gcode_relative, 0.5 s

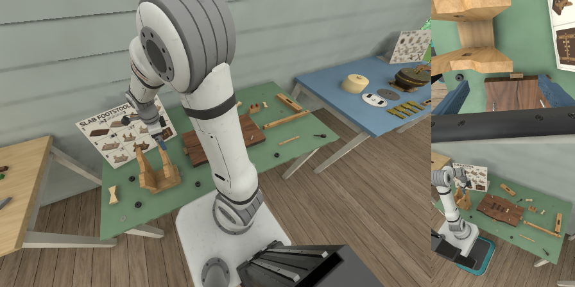R 468 152 250, 0 -1 -100, 100 -4 0, 108. Base. Camera -11 117 777, 52 -27 -81, -46 -89 0

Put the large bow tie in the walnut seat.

G91 G1 X-8.5 Y125.2 Z-12.0 A0.0 B-0.3 C0.5 S108.0
